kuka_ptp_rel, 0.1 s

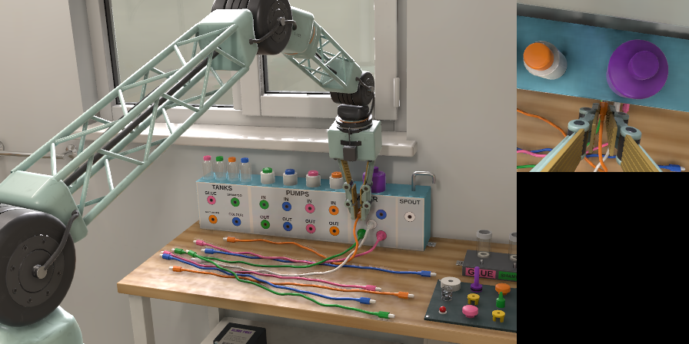R joints 10 66 55 2 51 -11, 1102 -174 114, 15 1 -99, 0 -100 -1, 13. Torso joints 153. Camera -575 -621 761, 88 38 -29, 38 -92 -6

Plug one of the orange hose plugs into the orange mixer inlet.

PTP_REL {A1 -0.02, A2 0.30, A3 -0.77, A4 -0.02, A5 0.47, A6 0.05}
GRIP(0.2)
